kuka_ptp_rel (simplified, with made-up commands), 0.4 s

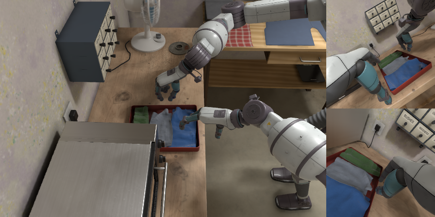R joints 96 24 -76 98 32 -79 68, 808 62 912, 10 2 -99, 99 8 10, 7, tips 22 38 153, 24 77 155, 9 54 93. L joints 80 78 -64 133 30 -49 67, 652 281 968, 32 -13 -94, -94 11 -33, 119, tips 22 14 152, 30 -128 154, 5 -130 155. Torso joints 436. Base. Camera 700 985 1855, 9 -67 -74, -100 -9 -4

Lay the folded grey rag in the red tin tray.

R: PTP_REL {A1 0.74, A2 -1.90, A3 -0.59, A4 -2.90, A5 1.23, A6 -0.80, A7 0.27}
R: GRIP(8.2)
L: PTP_REL {A1 0.24, A2 0.05, A3 0.14, A4 0.08, A5 0.29, A6 -0.11, A7 -0.14}
SET_torso({t1 -1.8})
